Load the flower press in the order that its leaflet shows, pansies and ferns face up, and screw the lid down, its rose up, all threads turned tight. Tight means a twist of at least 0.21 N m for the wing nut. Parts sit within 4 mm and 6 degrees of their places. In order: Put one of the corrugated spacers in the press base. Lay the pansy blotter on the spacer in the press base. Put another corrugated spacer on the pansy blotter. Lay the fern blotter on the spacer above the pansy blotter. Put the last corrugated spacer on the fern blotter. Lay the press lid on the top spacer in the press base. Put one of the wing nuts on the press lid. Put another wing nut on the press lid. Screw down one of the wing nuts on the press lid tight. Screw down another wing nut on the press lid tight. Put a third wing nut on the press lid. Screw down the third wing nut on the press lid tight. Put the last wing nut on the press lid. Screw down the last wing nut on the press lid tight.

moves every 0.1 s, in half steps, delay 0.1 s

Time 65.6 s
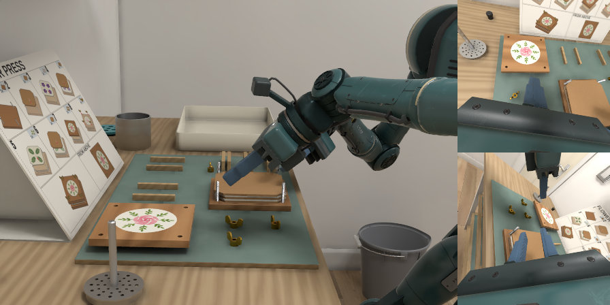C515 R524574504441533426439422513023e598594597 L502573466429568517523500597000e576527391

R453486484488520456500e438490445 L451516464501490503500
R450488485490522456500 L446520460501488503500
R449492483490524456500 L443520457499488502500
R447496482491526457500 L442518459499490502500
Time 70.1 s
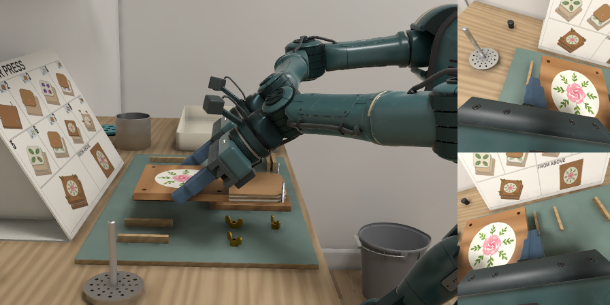C515 R484578504424565501501501600000e545536573 L484579462424566499500501600000e567531399

R568498567500500500500 L568498578
R569500566 L568498578e473506531
R567500563 L565500575e467500540
R563500562 L564500573e467508546
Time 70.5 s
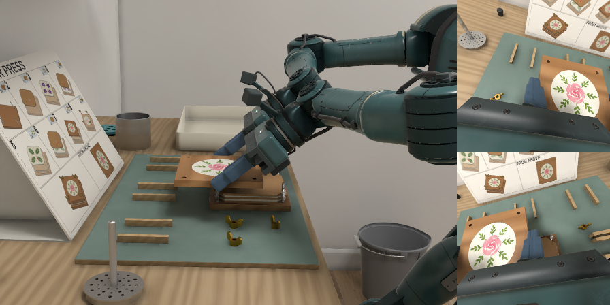C515 R499578519424565501502500600000e548536591 L499579477424565499500501600000e562533405

R557500555 L559500569e470514545
R547502543 L547504554e475510542
R533504528 L531504538
R517500512 L518500523
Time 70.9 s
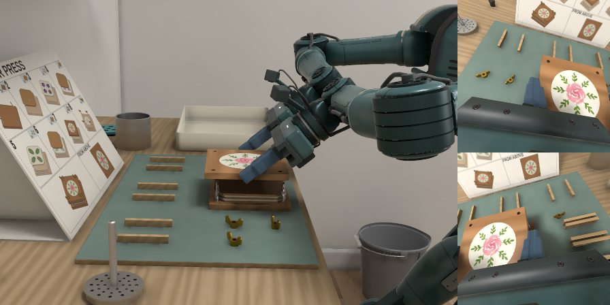C515 R510579531424565501502500600000e553536604 L510579489424565499500501600000e555535414

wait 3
R502498494
hold
hold
R502504494 L501504504
R502510494 L501510504
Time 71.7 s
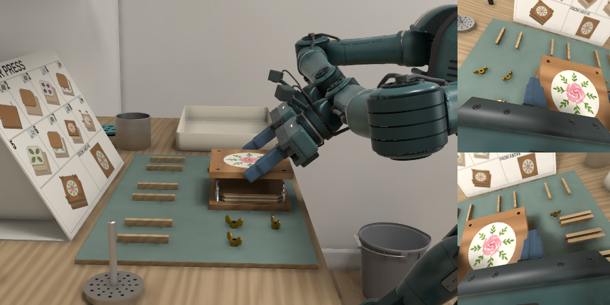C515 R511579533424565502502500600000e555536606 L512579491424566499500501600000e554535416

R500512494 L501512504500502500500
R500512494 L501512504
R502510494 L501510504
R502506494 L501508504
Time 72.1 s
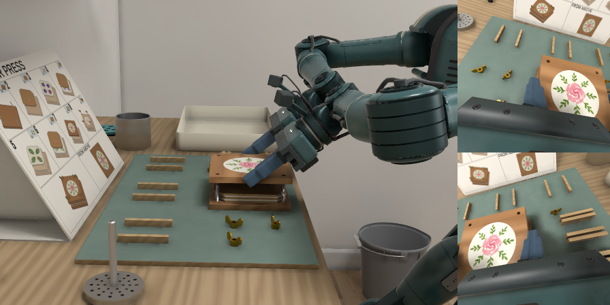C515 R511582532424565502502500600000e555538606 L512582490425566499500501600000e554537416

R500502494
R500500494
hold
hold
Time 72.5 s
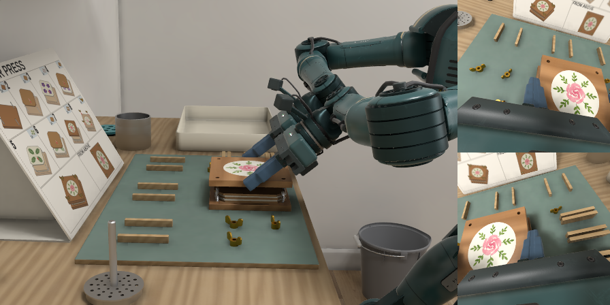C515 R511583532424565502502500600000e555539606 L512583490425566499500501600000e555537416

R502506494 L501506504
R502514494 L502514505
R500516494 L502518505
R500514494 L501516504
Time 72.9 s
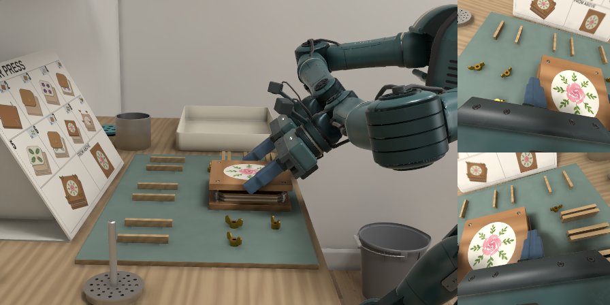C515 R511585532424565502502500600000e555540606 L512585490425566499500501600000e555538416

hold
R501500496
Re499496497
hold
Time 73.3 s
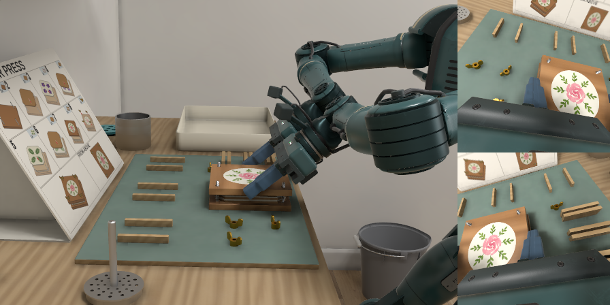C515 R511587532424565502502500600000e555541606 L512587490425566499500501600000e555539416

hold
R501498498 L500500500
R501496504 L501498496
R501496509498500499500 L501498492
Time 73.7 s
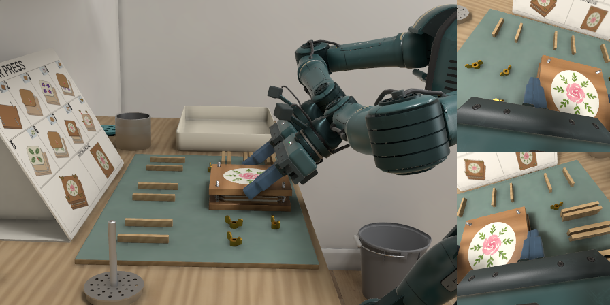C515 R511587533424565501502500600000e555540606 L512587490425566500501501600000e555540416

R501498509 L499498489
hold
R499500502
hold
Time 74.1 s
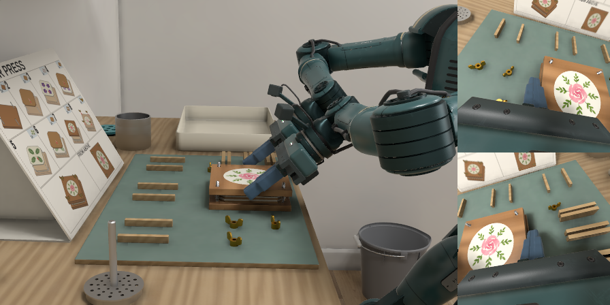C515 R511586534424565501502501600000e556540608 L512587489424566500501501600000e556539414

hold
R500486506500500500519 L502488494500500500526
R502470513500498500500 L503476491
R501464515502490494500 L505470485501494498500
R497470516502478488500 L506472481501486492500e497480501
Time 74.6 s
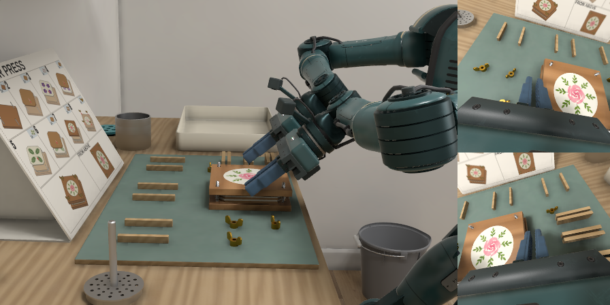C515 R512582536425566499500501600013e557538610 L512584487425566500501501600014e556538413

R487486513505462480500 L506480481503474486500e490482509
R482500511506450475500 L509490480505464480500e487492521
R480508508509446473500 L512502477506452475500e484504528
R482510509511446474500 L514510477510442470500e483506532
